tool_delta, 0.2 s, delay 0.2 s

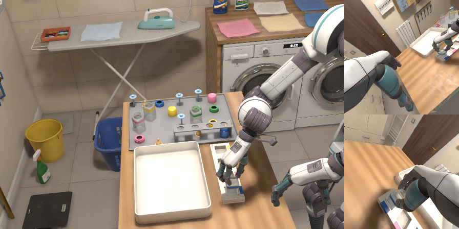R 169 1157 1100, -4 100 1, -84 -2 -54, 32, tips 22 32 153, 33 84 155, 8 84 154. L 323 916 771, 0 100 -1, 99 0 -13, 119, tips 21 14 152, 30 -130 154, 6 -130 154. Base. Camera 1268, -4 60 80, 100 6 0

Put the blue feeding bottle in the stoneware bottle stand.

R500499501500500500505t500496500i500504500m500503500 L500500500 B500500500
